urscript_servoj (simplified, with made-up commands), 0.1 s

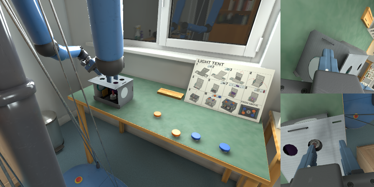R joints -41 7 95 1 -104 131, 373 49 186, -3 0 -100, -100 -1 3, 47. L joints 27 8 72 45 -88 -12, 486 250 128, 25 -66 -71, 25 -66 71, 0. Torso joints 797. Base. Camera -240 -523 528, 75 47 -47, 53 -84 2
right: servoj([-0.7214, 0.1271, 1.6648, 0.0218, -1.8187, 2.2875])
right: rq_move(126)
left: servoj([0.4795, 0.1425, 1.2570, 0.7802, -1.5328, -0.2089])
left: rq_move(255)
set_torso([0.797])
set_base([0.000, 0.000, 0.0000])

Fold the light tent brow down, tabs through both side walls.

right: servoj([-0.7217, 0.1269, 1.6550, 0.0204, -1.8091, 2.2878])
left: servoj([0.4785, 0.1425, 1.2572, 0.7799, -1.5322, -0.2080])
set_base([0.000, 0.000, -0.0002])
